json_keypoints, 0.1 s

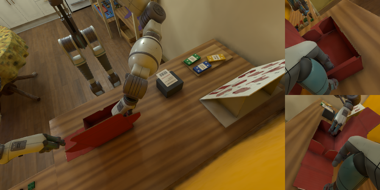R 625 -322 112, 2 9 -100, 22 97 10, 32, tips 21 22 154, 21 95 155, 9 54 93. L 643 35 42, 1 15 -99, 1 99 15, 4, tips 23 -47 150, 30 -70 152, 7 -71 151. Base. Camera 952 35 688, -49 18 -85, 50 86 -11
{"right": {"points": [622.6, -333.7, 231.4, 619.8, -347.7, 109.5, 631.2, -296.9, 114.6], "thumb": [21.0, 21.9, 153.7], "index": [21.4, 94.9, 155.0], "middle": [8.7, 54.3, 92.7]}, "left": {"points": [642.5, 16.7, 160.3, 643.6, 46.4, 43.4, 643.2, 22.9, 39.9], "thumb": [22.6, -46.7, 150.1], "index": [30.0, -70.2, 152.1], "middle": [6.5, -71.5, 150.9]}, "base": [0.0, 0.0, 0.000]}

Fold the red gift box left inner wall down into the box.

{"right": {"points": [624.5, -333.2, 230.6, 618.0, -363.0, 107.1, 636.3, -280.8, 115.3], "thumb": [21.0, -3.1, 153.7], "index": [20.9, 121.0, 154.5], "middle": [8.7, 54.3, 92.8]}, "left": {"points": [643.2, 18.8, 149.0, 643.9, 47.2, 32.0, 643.6, 27.4, 28.9], "thumb": [25.2, -72.1, 139.1], "index": [29.3, -54.2, 145.8], "middle": [6.6, -66.0, 149.0]}}
